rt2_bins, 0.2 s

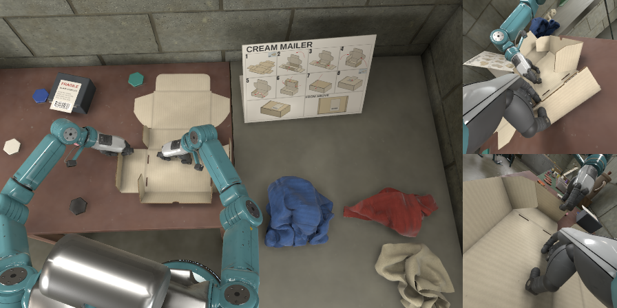R 524 -5 -3, -11 -1 -99, 9 100 -2, 23, tips 17 20 106, 17 72 106, 6 44 73. L 518 170 56, 1 -6 -100, -13 99 -6, 3, tips 18 -33 105, 19 -57 107, 6 -44 70. Base. Camera 96 -231 1384, 32 3 -95, 7 -100 0

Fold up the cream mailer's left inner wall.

0 128 128 128 128 128 128 189 128 128 128 128 128 128 128 128 128 127 133 130 129 127 125 255 129 125 127 129 130 128 128 128 128 128 128 128
